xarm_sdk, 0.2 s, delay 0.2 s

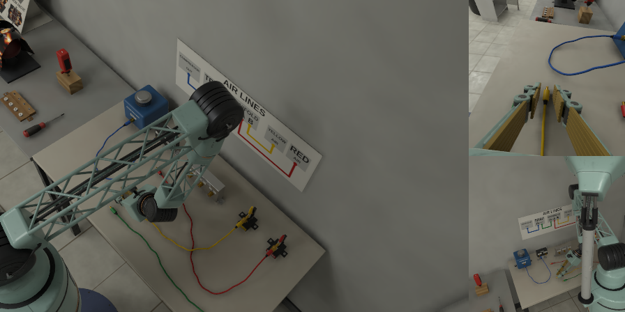R 486 156 858, 2 73 -69, 100 -3 0, 30. Base. Camera 46 -584 2455, 48 29 -83, 68 -72 14
arm.set_servo_cartesian([485.6, 156.4, 858.4, -179.9, -46.7, 88.4])
arm.set_gripper_position(143)
base.move(0.0, 0.0, 0.0)

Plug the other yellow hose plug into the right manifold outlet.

arm.set_servo_cartesian([485.2, 158.3, 849.4, -180.1, -46.7, 88.4])
base.move(0.0, -0.1, 0.0)
